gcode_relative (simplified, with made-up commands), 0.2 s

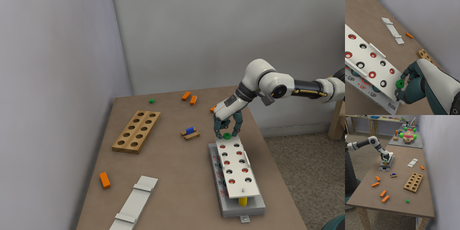R 605 -338 97, -1 -2 -100, 97 -23 -1, 18, tips 15 24 125, 15 70 125, 6 43 73, -10 40 66, -21 39 59. Base. Camera 986 292 667, -25 -80 -55, -93 36 -10

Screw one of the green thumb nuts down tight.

G91 G1 X0.0 Y0.0 Z0.0 A0.0 B0.3 C22.5 S16.6
M100 (thumb) -0.1 3.0 0.0
M100 (index) 0.1 -2.4 0.2
